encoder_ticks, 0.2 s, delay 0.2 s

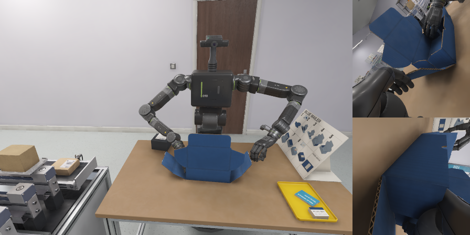R joints 41 45 -74 98 19 -15 -29, 509 -110 34, 82 1 -57, -2 100 0, 0, tips 16 33 123, 21 45 124, 7 46 124, -12 47 122, -28 49 110. L joints 57 76 -85 109 114 -15 -60, 432 271 100, 32 -16 -93, -51 80 -31, 58, tips 15 -10 124, 21 -83 125, 4 -84 125, -13 -84 122, -28 -86 109. Torso joints 350. Base. Camera 1407 0 727, -91 -17 -37, -17 98 -3
2516,2560,1203,3167,2260,1873,1717,0,16,33,123,21,45,124,7,46,124,-12,47,122,-28,49,110,2693,2918,1082,3284,3350,1881,1367,58,15,-10,124,21,-83,125,4,-84,125,-13,-84,122,-28,-86,109,350,0,0,2048

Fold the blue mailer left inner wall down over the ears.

2510,2558,1205,3158,2254,1881,1715,0,18,56,114,19,31,117,5,38,119,-12,47,122,-28,49,110,2736,2875,1070,3309,3353,1872,1314,58,15,-10,124,21,-83,125,4,-83,125,-13,-83,122,-27,-86,109,349,0,0,2048
